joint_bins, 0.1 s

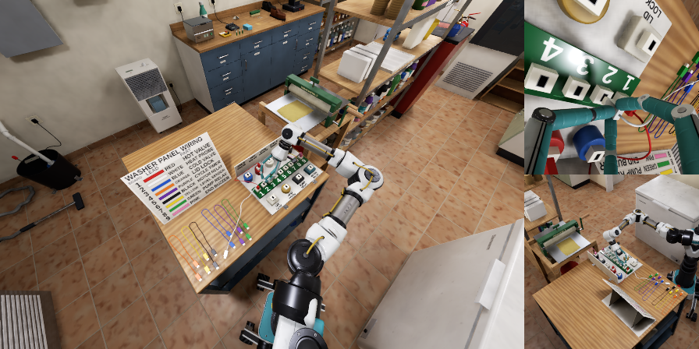R joints 95 120 -75 106 130 -87 -72, 329 -577 78, 29 51 -81, 42 70 59, 5, tips 0 -2 197, 13 4 199, -10 4 199. Torso joints 194. Base. Head -71 56. Camera 180 -79 900, 18 -53 -83, -95 -32 0

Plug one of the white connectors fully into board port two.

128 128 127 128 128 129 127 5 128 128 128 128 128 128 128 128 128 128 128 128 128 128 128
